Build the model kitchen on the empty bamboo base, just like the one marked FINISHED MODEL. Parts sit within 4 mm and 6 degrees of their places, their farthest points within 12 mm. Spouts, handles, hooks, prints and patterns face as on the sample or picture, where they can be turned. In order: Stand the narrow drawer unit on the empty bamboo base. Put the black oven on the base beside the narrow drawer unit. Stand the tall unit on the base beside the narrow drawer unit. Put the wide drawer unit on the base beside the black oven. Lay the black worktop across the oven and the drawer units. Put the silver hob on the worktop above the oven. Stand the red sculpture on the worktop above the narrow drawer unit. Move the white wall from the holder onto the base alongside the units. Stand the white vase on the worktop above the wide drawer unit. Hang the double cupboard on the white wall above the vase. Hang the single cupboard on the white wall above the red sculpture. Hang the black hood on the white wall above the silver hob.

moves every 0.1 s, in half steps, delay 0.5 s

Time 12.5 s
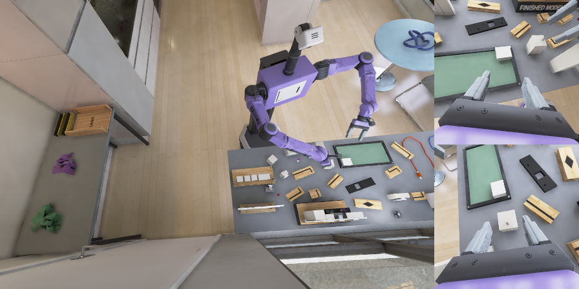C566 R661807338564577499499500400067e551742368 L705801375482574436404500528069e721744493

hold
hold
hold
hold
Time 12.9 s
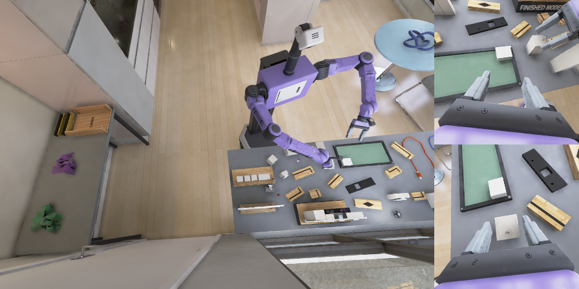C566 R668816338564577500500500400067e559749370 L705801375482575436404500528069e721744493

R498500500500500500460
R498500500500500500460
R500500500500500500460
R500500500500500500490
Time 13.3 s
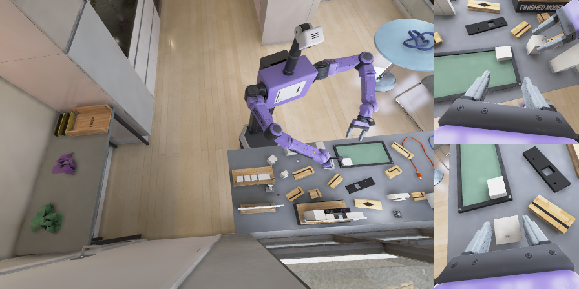C566 R669819338564577500500500400067e560751371 L705801375482574436404500528069e721744493

R500496500500500500490
R500478500500500500490
R496452497500502500500
R484422486500506500500e476442487
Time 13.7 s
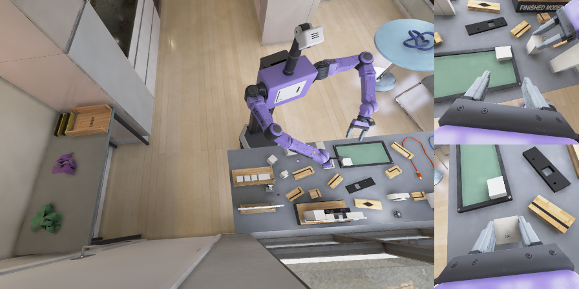C566 R669819338564577500500500400049e560751371 L705801375482574436404500528069e721744493

R465404473500512500500
R443398458500520500500
R425404445502526500500
R408416435502530500500
R396430432502534500500
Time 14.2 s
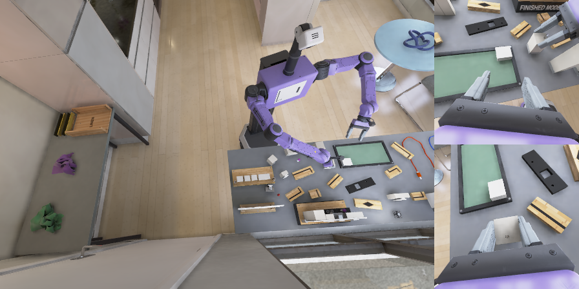C566 R669815338564577499499500400049e560749371 L705801375482574436404500528069e721744493

R386446430500538500500
R378460433500540500500e412438506
R371476436500542500500e414444511
R367488440500544500500
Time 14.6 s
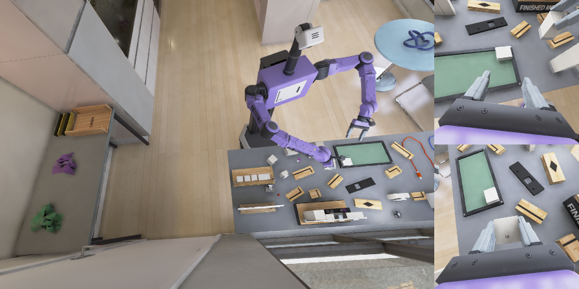C566 R660799331564577492488500401049e552738368 L705801375482574436404500528069e721744493

R364496445500544500500
R361498451500544502500
R358500459500544502500
R357500465502544502500
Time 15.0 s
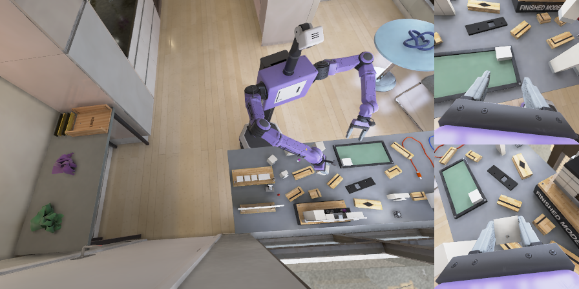C566 R642791320561576479468500405049e538728367 L705801375482574436404500528069e721744493

R356500473500542500500
R354500478500542500500
R353500484500542500500
R352500490500542500500e423478546
